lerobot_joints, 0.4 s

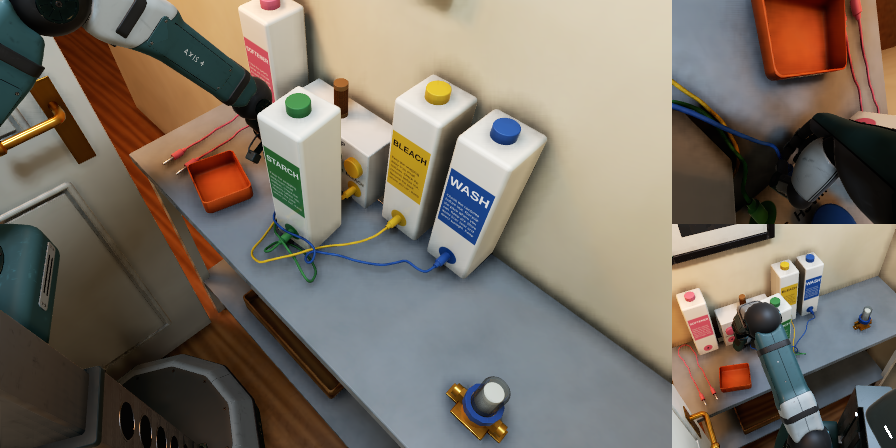R joints 62 50 95 15 -106, 308 -535 32, -31 -64 -70, 67 37 -64, 0, tips 18 36 105, 19 52 107, 7 44 70. Torso joints 705. Base. Camera -374 -441 760, 58 -14 -80, -25 -97 -1
{"j1.pos": 61.6, "j2.pos": 50.5, "j3.pos": 95.0, "j4.pos": 15.4, "j5.pos": -106.1, "grip.pos": 0, "thumb_x.pos": 18.3, "thumb_y.pos": 36.4, "thumb_z.pos": 105.4, "index_x.pos": 19.1, "index_y.pos": 52.0, "index_z.pos": 107.4, "middle_x.pos": 6.7, "middle_y.pos": 43.8, "middle_z.pos": 70.0, "t1.pos": 705.4, "forward.pos": 0.0, "left.pos": 0.0, "turn_left.pos": 0.0}

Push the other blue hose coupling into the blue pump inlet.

{"j1.pos": 61.6, "j2.pos": 52.1, "j3.pos": 91.6, "j4.pos": 16.8, "j5.pos": -106.0, "grip.pos": 0, "thumb_x.pos": 19.5, "thumb_y.pos": 50.5, "thumb_z.pos": 98.2, "index_x.pos": 22.2, "index_y.pos": 38.8, "index_z.pos": 99.3, "middle_x.pos": 6.8, "middle_y.pos": 43.8, "middle_z.pos": 66.0, "t1.pos": 705.4, "forward.pos": 0.2, "left.pos": 0.0, "turn_left.pos": 0.0}
